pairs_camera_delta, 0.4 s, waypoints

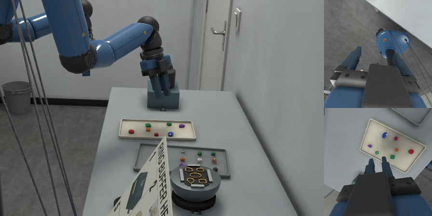R 3 -48 1472, 22 95 21, -79 30 -53, 24. L -299 -150 1675, -5 93 37, 35 37 -86, 94. Base. Camera 1486, 5 -93 -37

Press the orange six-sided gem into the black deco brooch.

R: position x=-44 y=+87 z=-28 rotation rx=-13.2 ry=-9.6 rz=-7.9 | L: position x=+0 y=+0 z=+0 | base forward=+0 left=+0 turn_left=+0.0
